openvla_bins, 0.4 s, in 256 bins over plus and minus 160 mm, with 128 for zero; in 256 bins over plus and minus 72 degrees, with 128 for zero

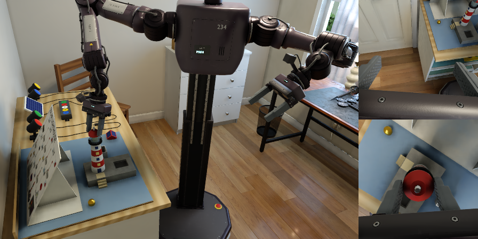R -346 46 1164, -18 95 25, -88 -27 39, 46. L 249 -34 879, -79 60 15, -19 -46 87, 110. Base. Camera 879, 5 -87 -50

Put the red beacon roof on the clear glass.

128 128 128 128 128 128 160 128 128 128 128 128 128 255 128 128 128
